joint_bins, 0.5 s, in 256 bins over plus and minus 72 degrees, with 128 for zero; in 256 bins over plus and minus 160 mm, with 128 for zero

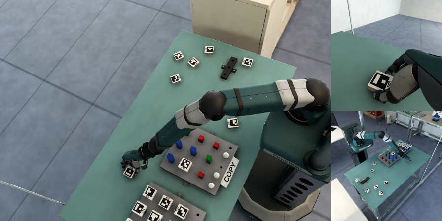R joints -41 74 69 -12 46, 597 516 15, -5 54 -84, 99 11 1, 27, tips 16 16 124, 14 72 125, 7 45 64. Torso joints 755. Base. Camera 86 622 1322, 36 -31 -88, -82 -55 -15

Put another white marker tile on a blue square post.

128 130 133 113 143 33 127 127 128 128 129 128 128 128 128 128 128 128 128
